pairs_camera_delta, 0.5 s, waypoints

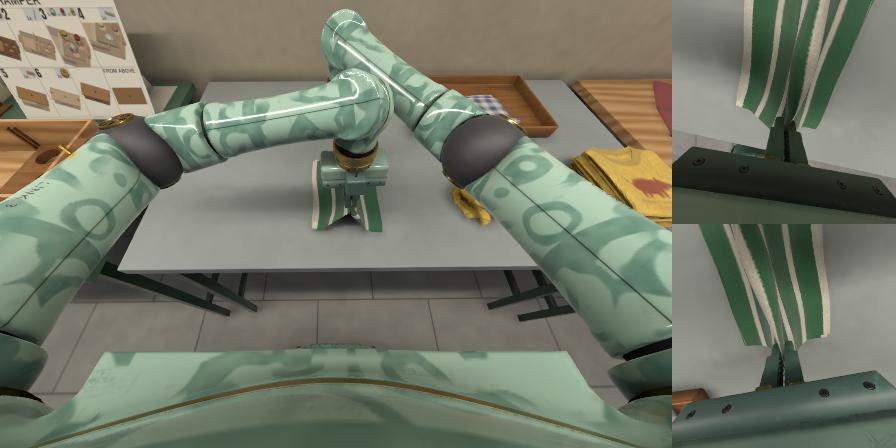R 20 -203 562, 1 50 87, -100 6 -2, 4. L 31 -48 473, 0 50 87, 100 -5 3, 3. Base. Head 0 60. Camera 1271, 0 -50 -87

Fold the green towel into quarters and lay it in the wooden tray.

R: position x=+4 y=-30 z=-59 rotation rx=+0.0 ry=+2.7 rz=+6.3 grip=-3 | L: position x=-10 y=-30 z=-59 rotation rx=-0.2 ry=+2.7 rz=+6.1 grip=-2 | base forward=+0 left=+0 turn_left=+0.0
